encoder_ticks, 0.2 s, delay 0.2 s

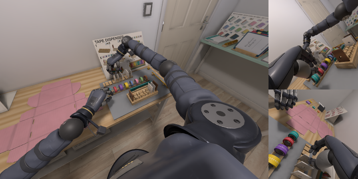R joints 72 37 -56 59 106 -85 -66, 629 -218 105, 0 12 -99, 10 99 12, 12, tips 15 33 124, 24 60 126, 6 60 125, -10 40 66, -21 39 60. L joints 45 30 -70 127 3 -38 50, 437 -104 119, 40 -59 -70, -41 57 -71, 5, tips 15 -36 125, 21 -57 125, 4 -57 126, -13 -58 122, -28 -59 109. Torso joints 605. Base. Head -34 49. Camera 116 -43 514, 54 -37 -75, -57 -83 0
2871,2468,1409,2718,3259,1083,1293,12,15,33,124,24,60,126,6,60,125,-10,40,66,-21,39,60,2559,2392,1252,3495,2086,1613,2616,5,15,-36,125,21,-57,125,4,-57,126,-13,-58,122,-28,-59,109,605,0,0,2048,1657,2601

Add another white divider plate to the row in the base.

2858,2457,1387,2694,3264,1113,1261,12,15,33,124,24,60,126,6,60,125,-10,40,66,-21,39,60,2560,2392,1252,3495,2087,1615,2616,5,15,-37,125,21,-57,125,4,-56,125,-12,-58,122,-28,-59,109,605,0,0,2048,1658,2601
